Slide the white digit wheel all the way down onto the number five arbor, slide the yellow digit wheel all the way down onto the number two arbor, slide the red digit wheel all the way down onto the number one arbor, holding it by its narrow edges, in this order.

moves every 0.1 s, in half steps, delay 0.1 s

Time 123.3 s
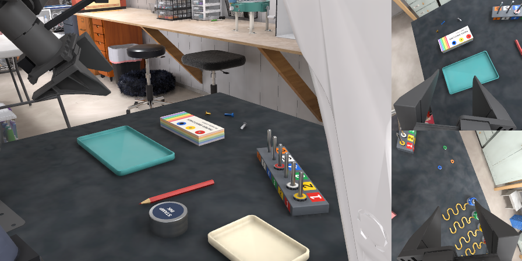C520 R580535334516582555584460535075 L462546439551582526508526404075

hold
L505498496502506501500
L512494491508514502493
L525488482514530504500
L539486475521544508495
L551484466526558511500
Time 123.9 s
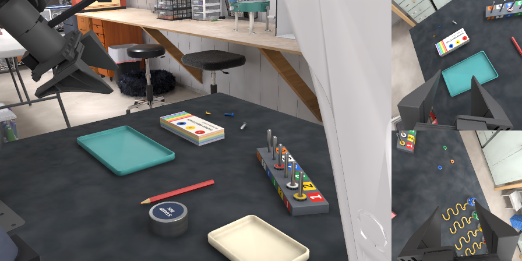C520 R580535334516582555584460535075 L465545437553582524495531405063

L559486461532566513494
L564490460535570512500
L565492458535572512494
L567494456535572512500
L568496455535572512495
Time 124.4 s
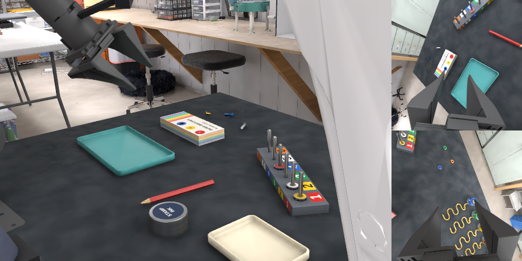C520 R580535334516582555584460535075 L479542427556582515445550433051

L567498456535572512500
L565498458535572512494
L568502457537572513500
L571504457537572513494
L569508456535572512500
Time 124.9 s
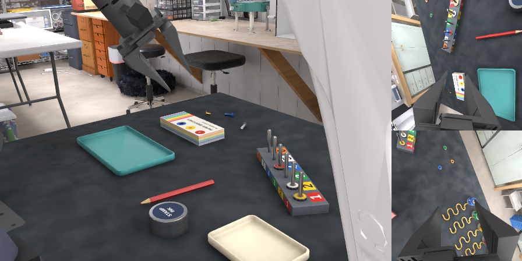C520 R580535334516582555584460535075 L494542416554584506416554491034

L569510453535574512495
L568512450534574514500
L569512448536572515496
L568514450536572515500
L568516450535574512500
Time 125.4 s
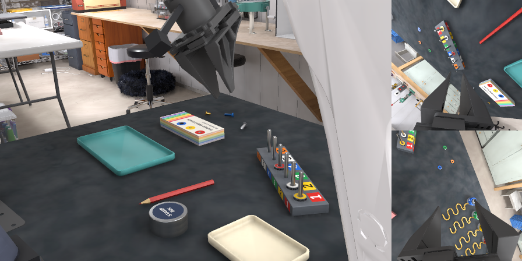C520 R580535334516582555584460535075 L510544405546589500425539553025

L567520452534574514500
L564522452534574514500
L559524457534570514500
L552522461530564512500
L544522466525554508500
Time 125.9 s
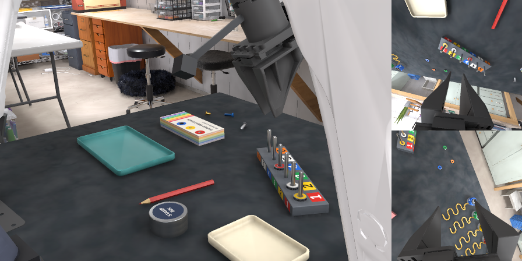C520 R580535334516582555584460535075 L525548394537593501467512594025

L533520473519540507500
L523516481513526506500
L513510489
L506504494
hold
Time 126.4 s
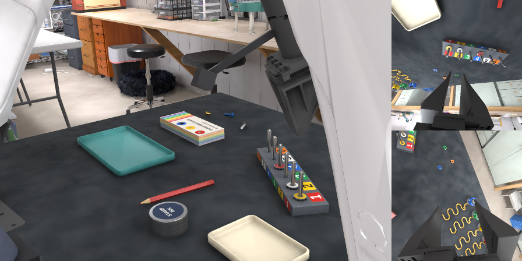C520 R580535334516582555584460535075 L531552389534594503490500600025

hold
L500502500
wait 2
L499514506499500502500
L499530509498498503500
L498552508
L498562508500498504500
L498556503499498506500
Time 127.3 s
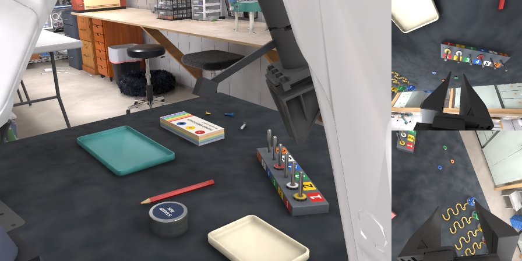C520 R580535334516582555584460535075 L531556390533595503490501599025

L500538500
L500522500
L500514500499500502500
hold
hold
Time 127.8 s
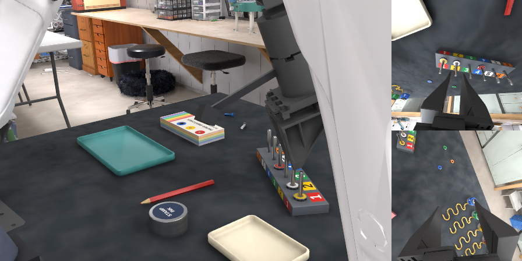C520 R580535334516582555584460535075 L531565391530595502489501599025

hold
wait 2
L500508496
L500516493
L499528495
L499534495497498501500
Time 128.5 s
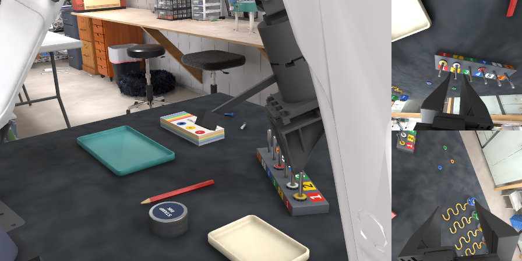C520 R580535334516582555584460535075 L531567390529596502489501599025

L499530497
L499522497
L501516498
L503512499
hold
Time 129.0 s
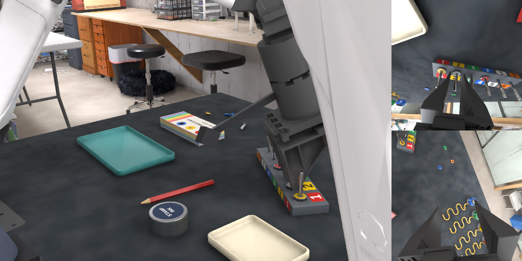C520 R580535334516582555584460535075 L530572390529596502488502599025

hold
L499504497500500500484
L501504498
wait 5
L498504499
hold
hold
L500494500
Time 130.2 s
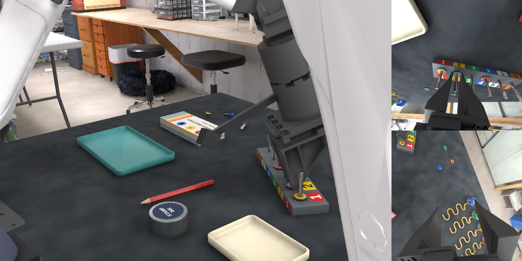C520 R580535334516582555584460535075 L531572389530595502488502599017

L501480498
L501466498
L501458498
L499452497
L498450503
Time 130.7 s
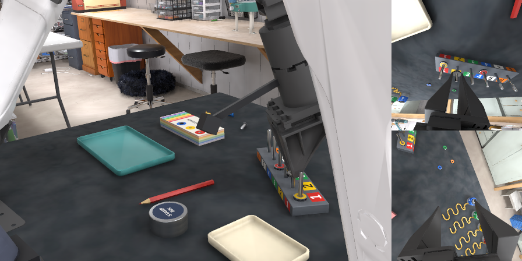C520 R580535334516582555584460535075 L531566389529596502488502599017

L497458528
L494468555
L492482579
L490494585
L491498576
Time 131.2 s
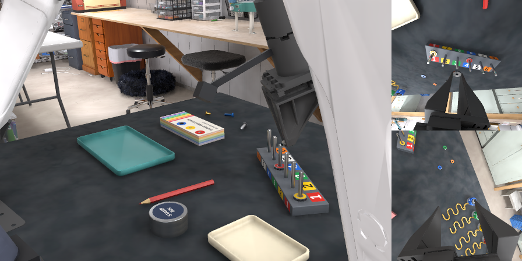C520 R580535334516582555584460535075 L530559400529596502488502599017

L492500563
L495502544
L499502525
L502502513
hold
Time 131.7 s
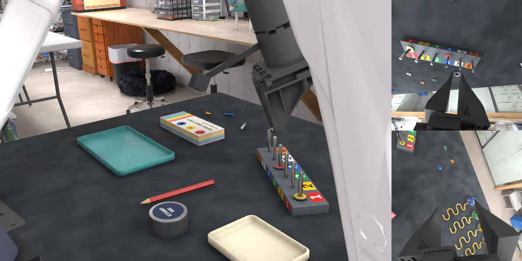C520 R580535334516582555584460535075 L528560411529596502488502599017

hold
L502500501
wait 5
L501506503
L499512506
L499512506498500499500
L500510504
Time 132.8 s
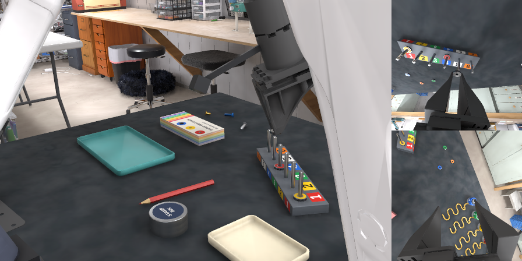C520 R580535334516582555584460535075 L529561412529596502488502599017

L501512503
L501516503
L499514502
L500508500
hold
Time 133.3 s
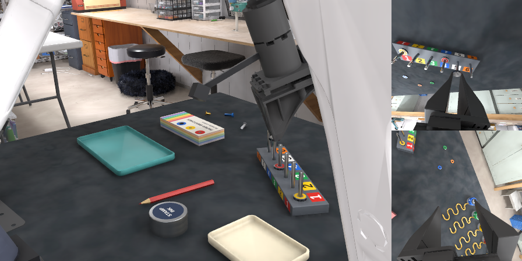C520 R580535334516582555584460535075 L528564413530595501488502599017

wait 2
L500510500
L500520500
L500532500
L500538500
L500534500
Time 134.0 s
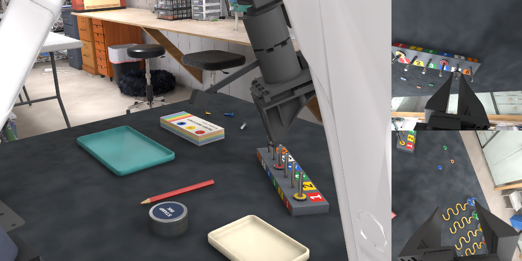C520 R580535334516582555584460535075 L528567413530595501488502599017

L500524500
L500516500
L502512501
hold
hold
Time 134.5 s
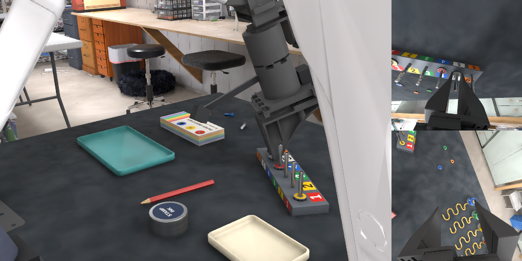C520 R580535334516582555584460535075 L528573413530596501488502599017

L500504500
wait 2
L502502501500500500510
L502502501500500500508
hold
L500498500
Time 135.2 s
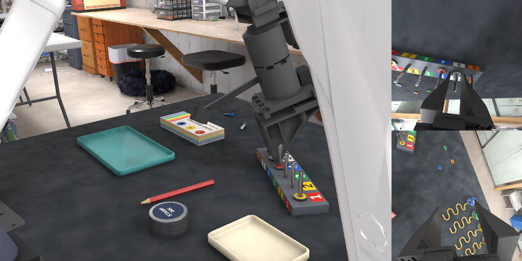C520 R580535334516582555584460535075 L528573413530595501488502599025

L500488500
L500472500
L502448501
L502430492
L505436456
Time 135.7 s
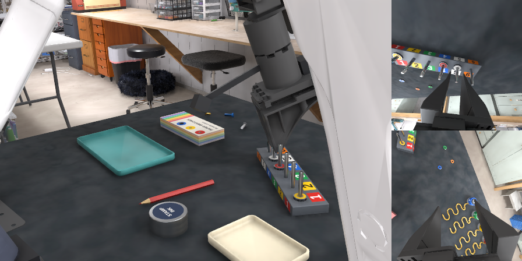C520 R580535334516582555584460535075 L529566413530595501488502599025

L507456420
L510474391
L510488384
L508502395
L505510412
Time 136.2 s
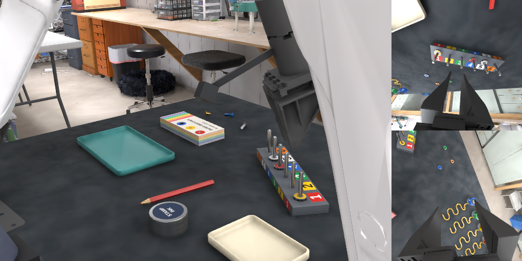C520 R580535334516582555584460535075 L531559395530595501488503599025

L503510441
L501510463
L503506480
L502504489
hold
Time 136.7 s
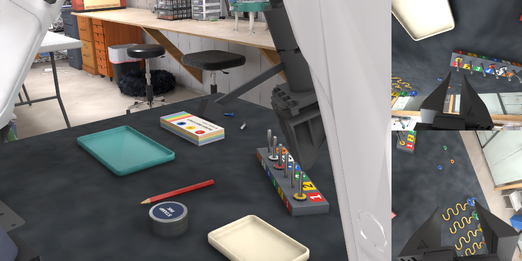C520 R580535334516582555584460535075 L531561382530595501488503599025

L500502500
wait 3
L501514503
L501530505
L502546504
L502552504503500499500
L501546503
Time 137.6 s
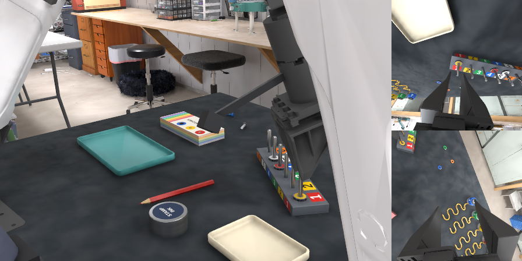C520 R580535334516582555584460535075 L531564382530596501488503599025

L501534503
L499522502
L500514500
hold
hold
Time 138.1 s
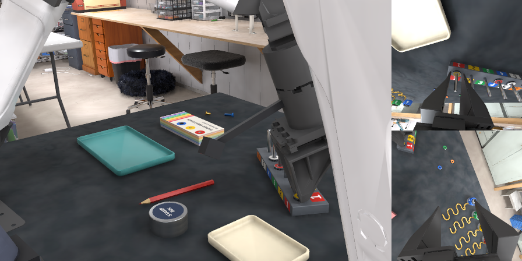C520 R580535334516582555584460535075 L531572382530595502488502599025

L499504502502502501484
hold
hold
L499504502500500500500
hold
L500504500
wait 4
L501492498
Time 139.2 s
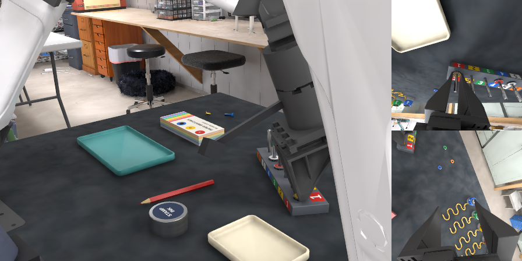C520 R580535334516582555584460535075 L531572382530595502488502599017

L500480496
L499468497
L498460499
L500452500
L499450502
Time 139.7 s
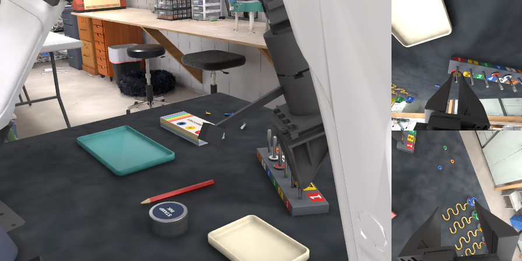C520 R580535334516582555584460535075 L531566382530595502489501599017

L499458513
L496470526
L496490533
L496502533
L497506524
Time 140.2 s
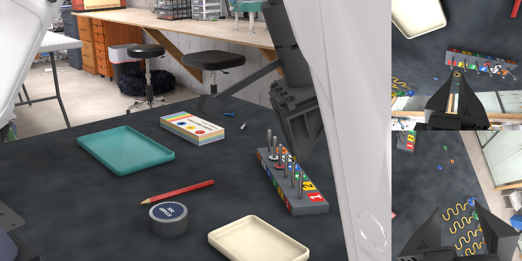C520 R580535334516582555584460535075 L531560386530595502488501599017

L499504513
L500502507
L501502503
hold
hold
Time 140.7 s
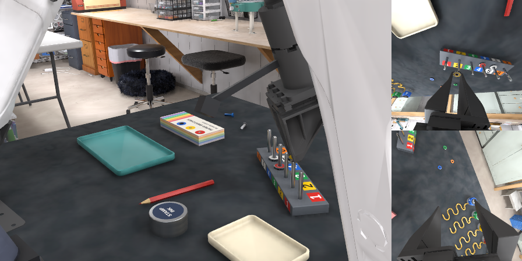C520 R580535334516582555584460535075 L531561389529596502488501599017

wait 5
L501498503
L501500505
L501502505
L501502503
L502510501
L500516500
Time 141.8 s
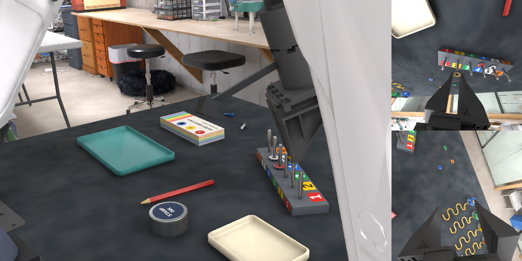C520 R580535334516582555584460535075 L531562390530596502488501599017

L500514500
hold
hold
hold
hold
L500508500
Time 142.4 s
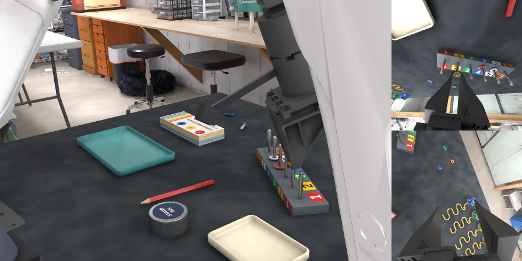C520 R580535334516582555584460535075 L531564390530595502488501599017

L500518500
L501530498
L501538498
L502534501
L502524501
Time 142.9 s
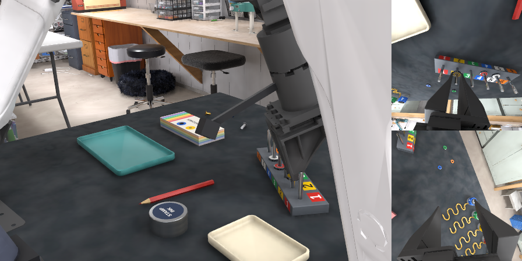C520 R580535334516582555584460535075 L531569390530595502488501599017

L500516500
L500510500
L500508500
hold
hold
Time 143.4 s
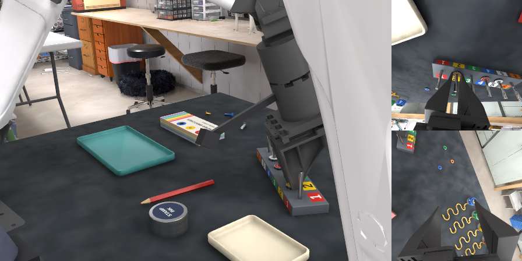C520 R580535334516582555584460535075 L531573390530595502488501599017

L502500501500500500510
L502500501500500500508
hold
L500498500
L500488500
L501476498
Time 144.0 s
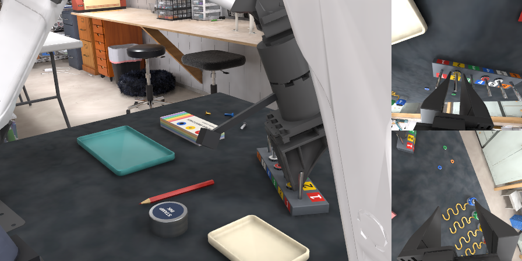C520 R580535334516582555584460535075 L531572390530595502488501599025

L500454500
L499438506
L496440530
L493454557
L492476570
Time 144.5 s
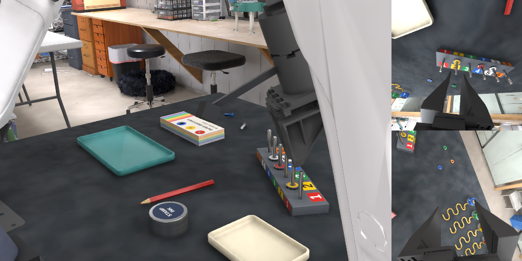C520 R580535334516582555584460535075 L531562392530595502488501599025

L493496566
L496506549
L497506531
L500504516
hold
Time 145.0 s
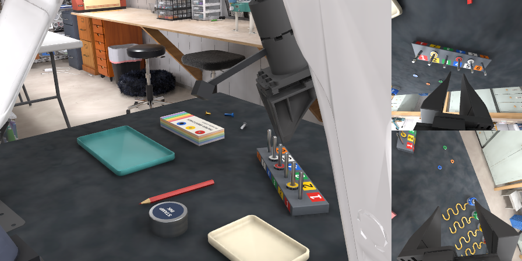C520 R580535334516582555584460535075 L529561405530596502488501599025

L501500503
hold
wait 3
L499512497
L499526497
L498542499
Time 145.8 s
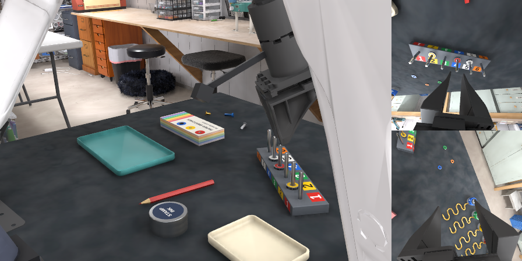C520 R580535334516582555584460535075 L529563405530596502488501599025

L500550500498502499500
L498546499
L501534498
L500522500
L502514501
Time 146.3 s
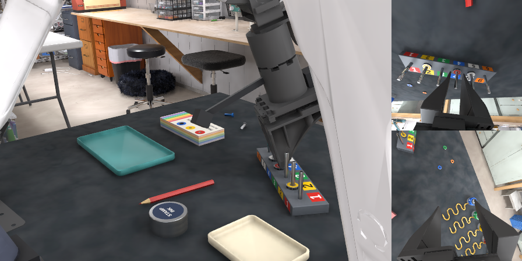C520 R580535334516582555584460535075 L529572405530595502489502599025

L500508500
hold
L500504500499500502484
hold
L500502500
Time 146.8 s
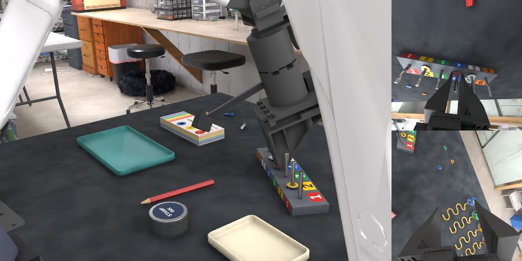C520 R580535334516582555584460535075 L529573405530595501488502599017

L500502500500500500500
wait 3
L499502502
hold
hold
L500492500
L500480500
L500466500
L500456500
L499452502
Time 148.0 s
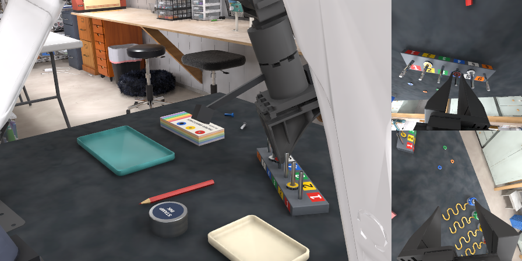C520 R580535334516582555584460535075 L529570405530596501489502599017

L501452498
L504458479
L507468458
L508484437
L509494428
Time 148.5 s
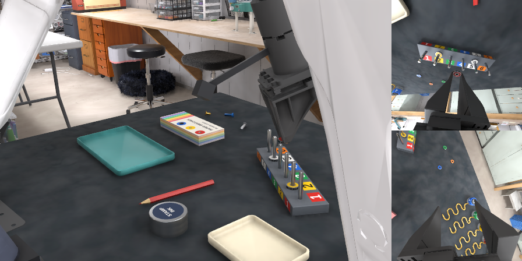C520 R580535334516582555584460535075 L530560402529596501489502599017

L507500431
L505504438
L503506448
L505506461
L506504475
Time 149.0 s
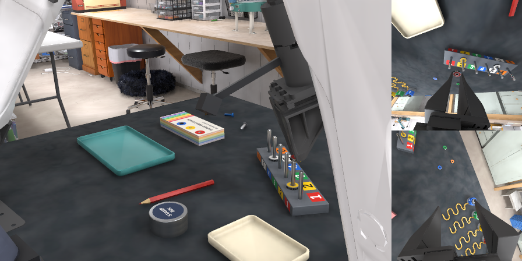C520 R580535334516582555584460535075 L531560386529596501489502599017

L504504486
L501502494
L502502497
hold
hold
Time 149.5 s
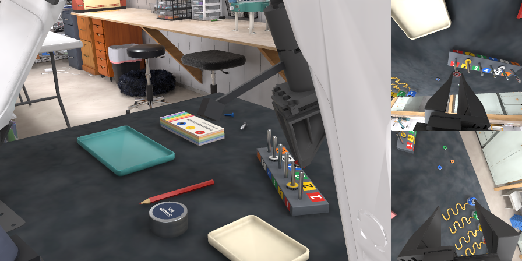C520 R580535334516582555584460535075 L532561383529596501489502599017

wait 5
L502502497
L502504492
L502504492
L501506494503500499500
L499512497
L501520498
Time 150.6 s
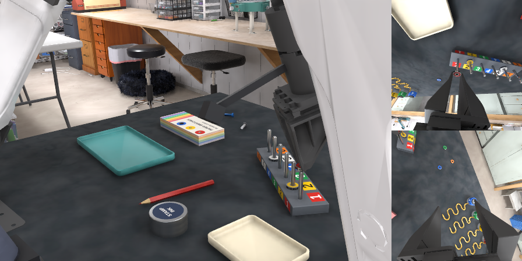C520 R580535334516582555584460535075 L532561382530595502489502599017

L500516500
hold
hold
hold
hold
L503508499
